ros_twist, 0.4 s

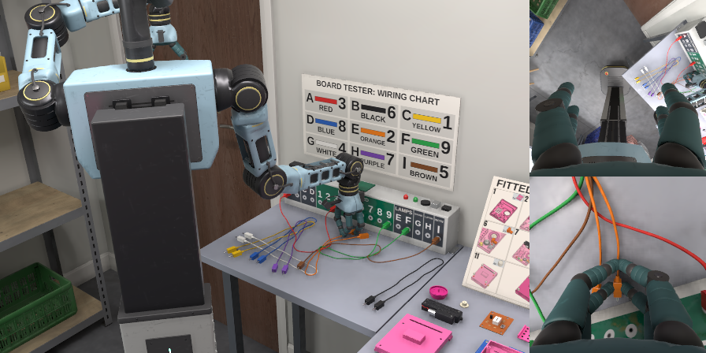R 286 -538 16, 0 -1 -100, 94 33 -1, 0, tips 19 -3 131, 19 7 131, -19 10 131, -19 -11 131. L 411 -31 530, 0 0 -100, 0 -100 0, 112, tips 19 66 131, 19 -66 131, -19 -66 131, -19 66 131. Base. Camera -1314 -152 936, 91 -8 -40, -11 -99 -5

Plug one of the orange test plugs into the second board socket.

right_twist: {linear: {x: -0.002, y: 0.002, z: 0.020}, angular: {x: 0.00, y: 0.00, z: 0.00}}
right_gripper: {position: 0.001}
right_thumb: {thumb_x: 0.000, thumb_y: 0.000, thumb_z: 0.000}
right_index: {index_x: 0.000, index_y: 0.000, index_z: 0.000}
right_middle: {middle_x: 0.000, middle_y: 0.000, middle_z: 0.000}
right_ring: {ring_x: 0.000, ring_y: 0.000, ring_z: 0.000}
left_twist: {linear: {x: 0.000, y: 0.000, z: 0.000}, angular: {x: 0.00, y: 0.00, z: 0.00}}
left_gripper: {position: 0.112}
left_thumb: {thumb_x: 0.000, thumb_y: 0.000, thumb_z: 0.000}
left_index: {index_x: 0.000, index_y: 0.000, index_z: 0.000}
left_middle: {middle_x: 0.000, middle_y: 0.000, middle_z: 0.000}
left_ring: {ring_x: 0.000, ring_y: 0.000, ring_z: 0.000}
cmd_vel: {linear: {x: 0.000, y: 0.000}, angular: {z: 0.000}}
